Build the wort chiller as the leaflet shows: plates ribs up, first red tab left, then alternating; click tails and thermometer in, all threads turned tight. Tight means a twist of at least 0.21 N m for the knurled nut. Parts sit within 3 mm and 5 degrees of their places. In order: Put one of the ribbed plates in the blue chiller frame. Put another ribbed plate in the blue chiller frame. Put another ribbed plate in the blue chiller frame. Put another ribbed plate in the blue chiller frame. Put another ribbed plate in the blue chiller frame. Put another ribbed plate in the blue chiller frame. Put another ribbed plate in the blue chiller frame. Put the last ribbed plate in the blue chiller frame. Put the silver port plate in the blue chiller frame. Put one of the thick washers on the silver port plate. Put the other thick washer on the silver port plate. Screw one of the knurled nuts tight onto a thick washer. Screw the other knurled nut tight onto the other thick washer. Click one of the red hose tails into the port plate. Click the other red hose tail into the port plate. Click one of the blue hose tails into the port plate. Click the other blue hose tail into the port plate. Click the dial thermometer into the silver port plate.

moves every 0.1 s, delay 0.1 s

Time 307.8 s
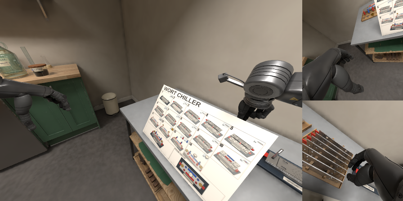C532 R589569329500600500583500555014t515533625i524562625m507561625r490541566l478540559e622530257 L416552315500600500465500406084t515503624i521404626m504404625r487403622l472404606e367556250 E501518

hold
R504501507
R507504519 L500499499
R511507533
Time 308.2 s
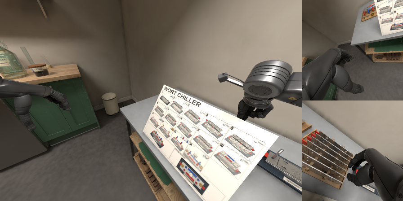C531 R590570331500600500583500555014t515533625i524562625m507561625r490541566l478540559e622530257 L416552315500600501465501406084t515503624i521404626m504404625r487403622l472404606e367556250 E501518

R513509542
R516509547
R517510548
R517510548
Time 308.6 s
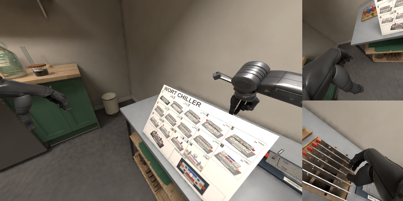C532 R595573348500600499583501555014t515533625i524562625m507561625r490541566l478540559e617531265 L416552315500600500465500406084t515503624i521404626m504404625r487403622l472404606e367556250 E501518

R516510549
R516510549
R516513546
R512522535
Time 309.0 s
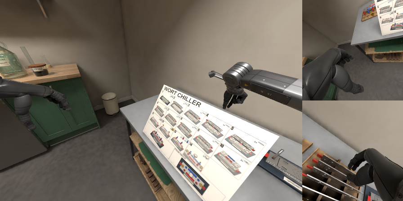C532 R602578368499600499583501555014t515533625i524562625m507561625r490541566l478540559e607534276 L416552315500600501465501406084t515503624i521404626m504404625r487403622l472404606e367556250 E501518

R508531522
R504532510
R502526503
R500514500
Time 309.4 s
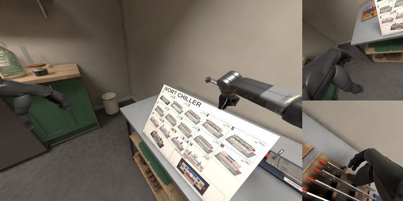C532 R604590376500600500583500555014t515533625i524562625m507561625r490541566l478540559e600540283 L416552315500600500465501406084t515503624i521404626m504404625r487403622l472404606e367556249 E501518

hold
R500499499
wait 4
R501499498
R502499498
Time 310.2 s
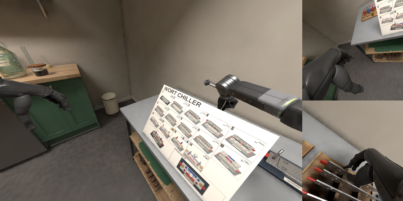C532 R604592376500600500583500555014t515533625i524562625m507561625r490541566l478540559e601542284 L416552315500600500465501406084t515503624i521404626m504404625r487403622l472404606e367556249 E501518

hold
hold
hold
R499506500
R498512500500499500500
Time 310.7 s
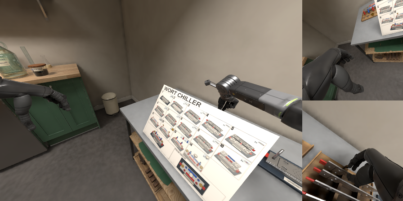C532 R605592376500600500583500555014t515533625i524562625m507561625r490541566l478540559e601542284 L416552315500600500465501406084t515503624i521404626m504404625r487403622l472404606e367556249 E501518

R499515500
R500512499
R500507499e498501501
R500502499
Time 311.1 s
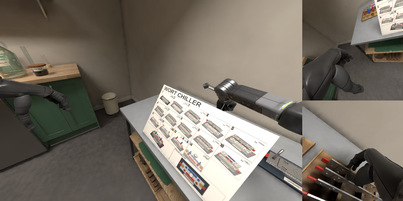C532 R604598376500600500583500556014t515533625i524562625m507561625r490541566l478540559e601544284 L416552315500600500465501406084t515503624i521404626m504404625r487403622l472404606e367556249 E501518

hold
hold
hold
Rt500506500i500496500m500495500
hold
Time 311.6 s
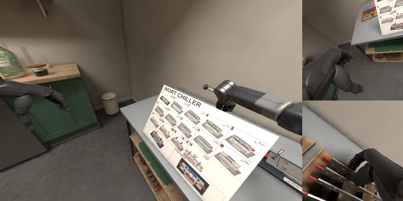C532 R604599377500600500583500556013t515533625i524562625m507561625r490541566l478540559e601544284 L416552315500600500465501406084t515503624i521404626m504404625r487403622l472404606e367556249 E501518

Rt500506500i500496500m500495500
Rt500505500i500495500m500495500
Rt500505500m500495500
Rt500500499i500495500m499500499
